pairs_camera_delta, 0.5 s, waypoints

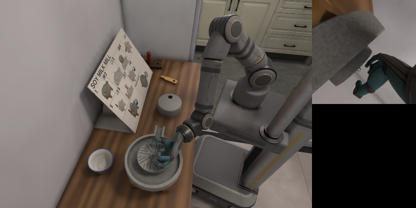R -16 161 668, -100 8 -2, 7 80 -60, 29, tips 13 11 93, 13 68 93, 5 36 60. Base. Camera 761, -1 -66 -75

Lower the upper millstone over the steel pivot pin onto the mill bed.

position x=-28 y=-66 z=+26 rotation rx=-3.0 ry=+24.3 rz=-9.7 grip=+32 thumb thumb_x=+0 thumb_y=-22 thumb_z=+11 index index_x=+0 index_y=+22 index_z=+11 middle middle_x=+0 middle_y=+0 middle_z=+1 | base forward=+0 left=+0 turn_left=+0.0
